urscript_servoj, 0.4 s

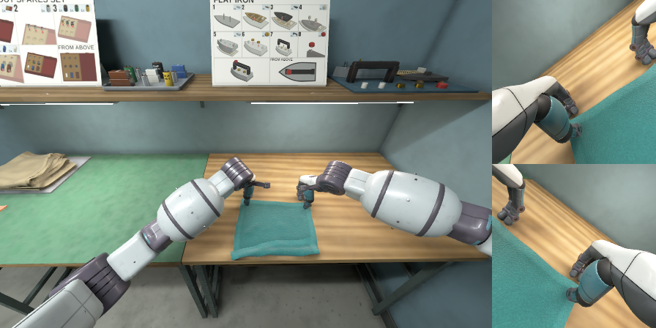R joints 86 55 -75 105 43 -60 53, 757 -247 801, -3 0 -100, 100 8 -3, 25, tips 21 35 153, 30 81 155, 6 80 154. L joints 69 21 -50 98 22 -82 43, 774 -8 801, -3 0 -100, -99 14 3, 23, tips 21 -36 153, 29 -79 154, 6 -79 154. Torso joints 435. Base. Head 0 37. Camera 223 0 1403, 80 0 -60, 0 -100 0
servoj([1.5002, 0.9579, -1.3054, 1.8288, 0.7439, -1.0500, 0.9196]) # right
rq_move(202) # right
set_thumb([0.021, 0.035, 0.153]) # right
set_index([0.030, 0.081, 0.155]) # right
set_middle([0.006, 0.080, 0.154]) # right
servoj([1.2102, 0.3642, -0.8781, 1.7062, 0.3832, -1.4382, 0.7489]) # left
rq_move(206) # left
set_thumb([0.021, -0.036, 0.153]) # left
set_index([0.029, -0.079, 0.154]) # left
set_middle([0.006, -0.079, 0.154]) # left
set_torso([0.435])
set_base([0.000, 0.000, 0.0000])
set_head([0.0003, 0.6477])

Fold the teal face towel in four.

servoj([1.4926, 0.9657, -1.3066, 1.8397, 0.7400, -1.0510, 0.9227]) # right
rq_move(226) # right
set_thumb([0.022, 0.040, 0.153]) # right
set_index([0.030, 0.074, 0.155]) # right
set_middle([0.006, 0.073, 0.154]) # right
servoj([1.2021, 0.3693, -0.8789, 1.7212, 0.3785, -1.4426, 0.7538]) # left
rq_move(226) # left
set_thumb([0.021, -0.039, 0.153]) # left
set_index([0.029, -0.073, 0.154]) # left
set_middle([0.006, -0.072, 0.154]) # left
